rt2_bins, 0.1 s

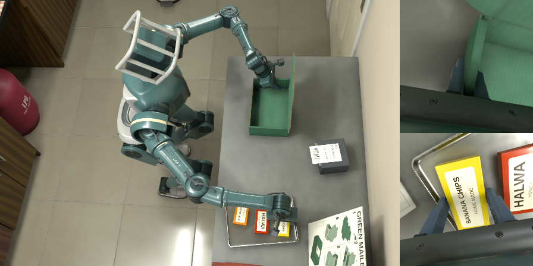R 565 -506 847, 6 -1 -100, -100 5 -6, 60. L 537 114 842, 48 -2 -88, -3 -100 0, 9. Base. Camera 496 -976 2591, -15 43 -89, 99 9 -12

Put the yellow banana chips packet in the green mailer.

0 128 128 128 128 128 128 120 128 128 128 128 128 128 243 128 128 128
